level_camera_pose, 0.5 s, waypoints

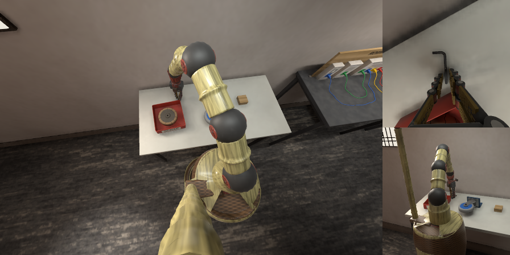R -100 888 606, 0 100 0, 97 0 -26, 18. Camera 1731, 0 93 36, 100 0 0
R475722402500600500597500474018

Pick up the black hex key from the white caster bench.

R475723402500600500597500474018
